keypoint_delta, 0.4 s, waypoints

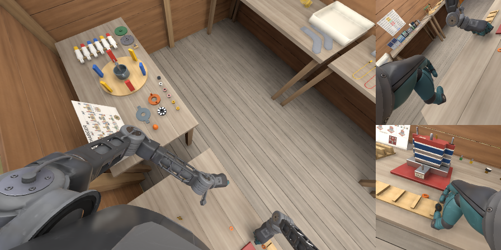R 441 991 -361, 19 94 -30, -84 0 -54, 19, tips 17 24 106, 17 71 108, 6 44 74, -10 40 66. L 163 822 -49, 0 100 0, -100 0 -8, 18, tips 17 -24 107, 17 -70 108, 6 -43 74, -10 -40 66. Base. Camera 995, 0 94 33, 100 0 0

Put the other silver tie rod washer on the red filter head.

R499500500495500497505500503t500504501i500495500m500500500r500500500 L500500500504500500495500500t501500501i500500500m500500499r500500500 B500500500
